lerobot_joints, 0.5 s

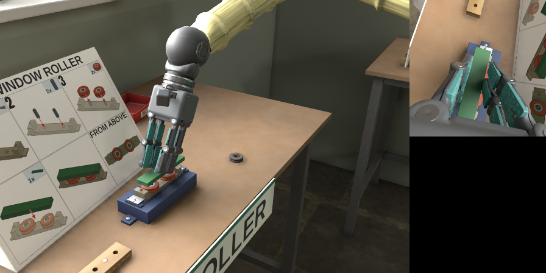R joints 107 17 69 97 109 45 -10, 729 199 98, 6 47 -88, 99 -13 0, 27. Torso joints 603. Camera 340 822 523, 37 -81 -45, -91 -42 1
{"j1.pos": 106.5, "j2.pos": 17.4, "j3.pos": 69.3, "j4.pos": 97.2, "j5.pos": 109.1, "j6.pos": 45.4, "j7.pos": -10.0, "grip.pos": 24, "t1.pos": 603.3}

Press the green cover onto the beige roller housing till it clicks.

{"j1.pos": 105.2, "j2.pos": 17.1, "j3.pos": 69.0, "j4.pos": 95.8, "j5.pos": 108.8, "j6.pos": 45.0, "j7.pos": -11.2, "grip.pos": 0, "t1.pos": 603.3}
